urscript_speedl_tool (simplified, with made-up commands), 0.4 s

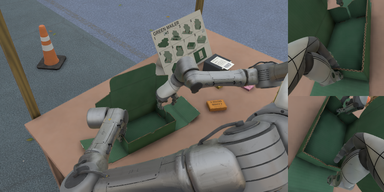R 111 839 860, 15 95 27, -94 23 -27, 23, tips 14 23 134, 16 76 135, 7 48 76, -11 43 70. L -96 893 716, 4 100 -8, -38 -6 -92, 0, tips 17 -40 135, 20 -54 134, 7 -48 68, -11 -46 58. Base. Camera 938, 0 67 74, 100 0 0

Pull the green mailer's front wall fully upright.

right: speedl(in_tool([-0.004, -0.115, -0.003, 0.06, 0.45, 0.52]), a=5)
right: rq_move(190)
right: set_thumb([0.001, 0.006, 0.000])
right: set_index([0.000, 0.000, 0.000])
right: set_middle([0.001, 0.000, 0.004])
right: set_ring([0.000, 0.000, 0.004])
left: speedl(in_tool([0.001, -0.001, 0.000, 0.00, 0.00, 0.00]), a=5)
left: rq_move(255)
left: set_thumb([0.000, 0.000, 0.000])
left: set_index([0.000, 0.000, 0.000])
left: set_middle([0.000, 0.000, 0.000])
left: set_ring([0.000, 0.000, 0.000])
set_base([0.000, 0.000, 0.000])
